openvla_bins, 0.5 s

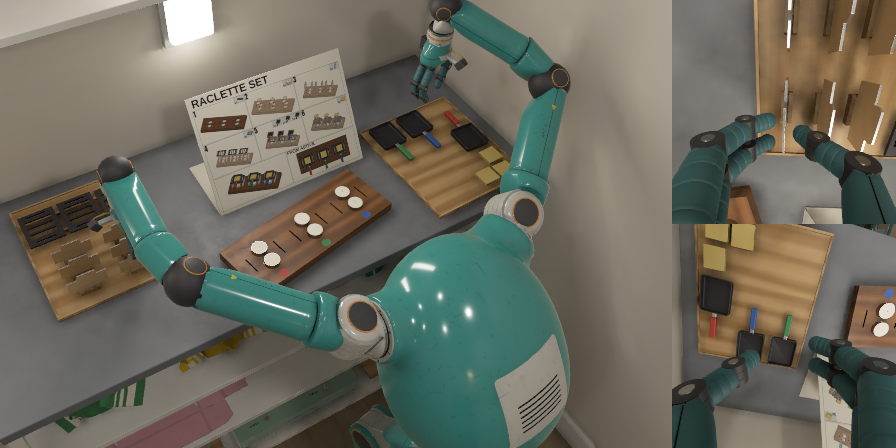R 230 -329 1833, -5 64 76, -67 55 -50, 46, tips 0 -32 145, 12 31 146, -12 31 147. L -450 49 1684, -4 64 77, -53 -67 53, 16, tips 0 17 145, 12 -16 147, -12 -16 147. Base. Camera 1431, 4 -65 -76

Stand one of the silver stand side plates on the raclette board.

128 128 128 128 128 128 94 128 128 128 128 128 128 128 128 128 127 139 140 128 128 128 33 128 128 128 128 128 128 128 128 128 128 128 128
